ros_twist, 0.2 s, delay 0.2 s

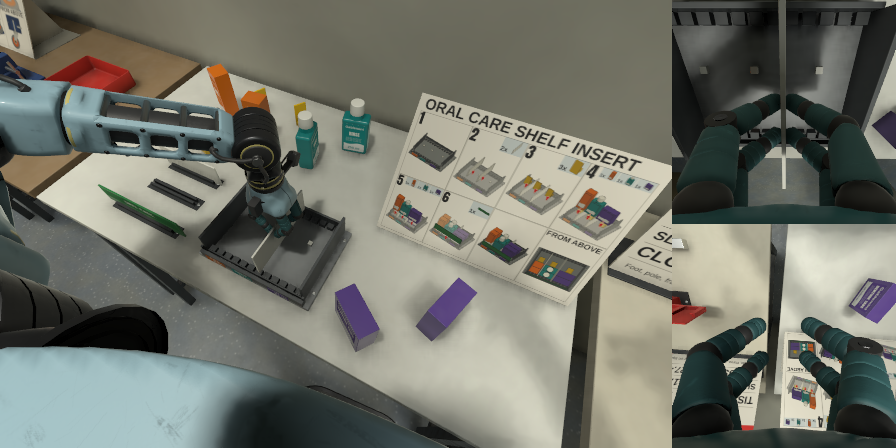R 342 -333 1155, 0 0 -100, 0 100 0, 30, tips 19 -23 131, 19 23 131, -19 23 131, -19 -23 131. L 394 258 954, 1 1 -100, -11 -99 -1, 0, tips 19 7 131, 19 -8 131, -19 -8 131, -19 8 131. Base. Head 22 57. Camera 118 25 1482, 51 20 -84, 37 -93 0

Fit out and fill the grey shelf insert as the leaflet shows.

right_twist: {linear: {x: 0.000, y: 0.000, z: 0.000}, angular: {x: 0.00, y: 0.00, z: 0.00}}
right_gripper: {position: 0.030}
right_thumb: {thumb_x: 0.000, thumb_y: 0.000, thumb_z: 0.000}
right_index: {index_x: 0.000, index_y: 0.000, index_z: 0.000}
right_middle: {middle_x: 0.000, middle_y: 0.000, middle_z: 0.000}
right_ring: {ring_x: 0.000, ring_y: 0.000, ring_z: 0.000}
left_twist: {linear: {x: -0.001, y: 0.002, z: -0.018}, angular: {x: -0.02, y: -0.05, z: -0.04}}
left_gripper: {position: 0.000}
left_thumb: {thumb_x: 0.000, thumb_y: 0.000, thumb_z: 0.000}
left_index: {index_x: 0.000, index_y: 0.000, index_z: 0.000}
left_middle: {middle_x: 0.000, middle_y: 0.000, middle_z: 0.000}
left_ring: {ring_x: 0.000, ring_y: 0.000, ring_z: 0.000}
cmd_vel: {linear: {x: 0.000, y: 0.000}, angular: {z: 0.00}}
head: {pan: 0.00, tilt: 0.00}
